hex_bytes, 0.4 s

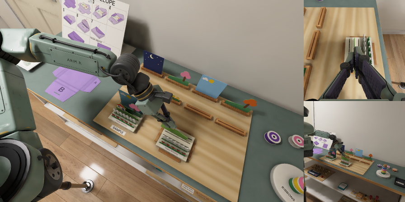R 93 467 205, 60 73 -32, -47 0 -88, 1. Base. Camera 583, 5 84 53, 100 -6 0

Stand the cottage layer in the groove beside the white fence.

8518A4916800800800FFF800800800
